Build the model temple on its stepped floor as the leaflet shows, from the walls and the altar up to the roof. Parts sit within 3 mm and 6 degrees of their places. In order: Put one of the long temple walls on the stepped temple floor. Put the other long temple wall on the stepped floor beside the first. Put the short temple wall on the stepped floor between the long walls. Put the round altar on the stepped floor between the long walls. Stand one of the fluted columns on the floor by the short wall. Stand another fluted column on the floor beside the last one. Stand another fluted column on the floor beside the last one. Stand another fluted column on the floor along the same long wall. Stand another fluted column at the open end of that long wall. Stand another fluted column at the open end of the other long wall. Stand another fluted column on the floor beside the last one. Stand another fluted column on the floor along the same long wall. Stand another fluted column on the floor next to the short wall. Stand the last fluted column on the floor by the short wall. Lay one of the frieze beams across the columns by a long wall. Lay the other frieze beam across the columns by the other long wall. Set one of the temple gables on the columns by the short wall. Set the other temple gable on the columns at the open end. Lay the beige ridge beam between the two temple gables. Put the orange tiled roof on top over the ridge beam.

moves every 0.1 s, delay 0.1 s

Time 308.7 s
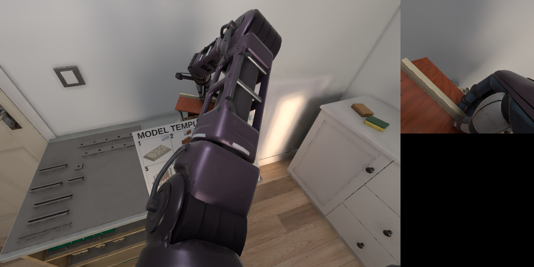C544 R501607416500600500523500597005t513531605i520548606m505548606r492534551l482534546e521532339 E415544

hold
Rt499505498
hold
hold
hold
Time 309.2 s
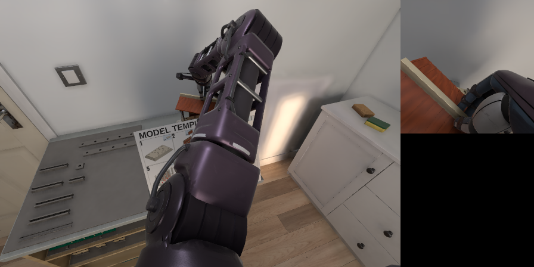C544 R502607416500600500523500597005t513531605i520548606m505548606r492534551l482534546e522531339 E415544

R497502505500493499500
R495506512500486499500
R494509517500481500500
R494511517501480500500
R495512516501480500500
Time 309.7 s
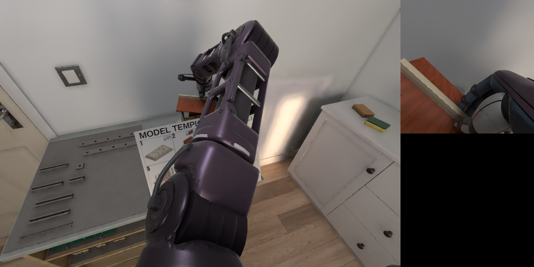C544 R500610421501600500507500600005t513531604i520548605m505548606r492534551l482534546e523537341 E415544

R495513514500480500500
R494513510500481500500
R494512507500484500500
R496507503500490499500
hold
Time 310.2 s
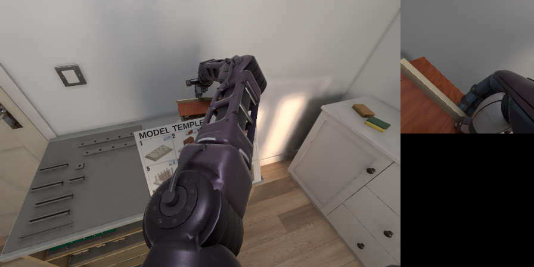C544 R498617428500600500474500596005t513531604i520548605m505548606r492534551l482534546e522553344 E415544

hold
R500498497501500500500
hold
R499499498
hold
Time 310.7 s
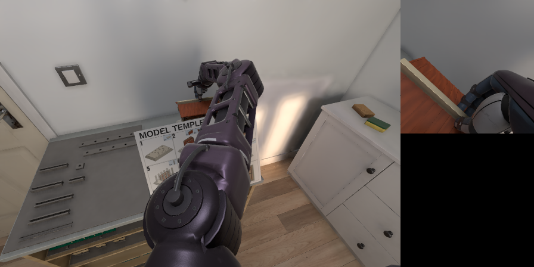C544 R498618429500600500470500595005t513531604i520548605m505548606r492534551l482534546e522555344 E415544

R499500498
R500502498501499499500
R500504498502499498500
R500504498502499498500
R500503498502499498500
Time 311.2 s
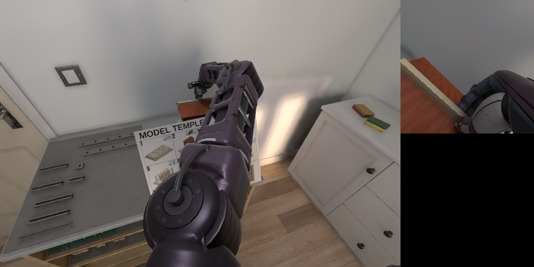C544 R498619429501600502469499595005t513531604i520548605m505548606r492534551l482534546e522555344 E415544

hold
R499501498
hold
R499501498
R499502498
